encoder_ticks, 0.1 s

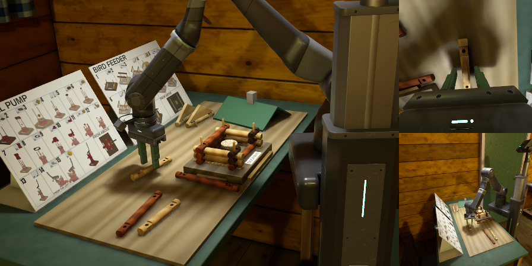R joints -92 56 81 0 43 -51, 106 540 43, 0 0 -100, 60 80 0, 40. Torso joints 443. Base. Camera -1163 256 669, 92 10 -39, 8 -100 -6
1001,2684,2973,2046,2533,1466,40,443,0,0,2048

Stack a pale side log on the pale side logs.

1001,2698,2974,2046,2518,1466,40,443,0,0,2048
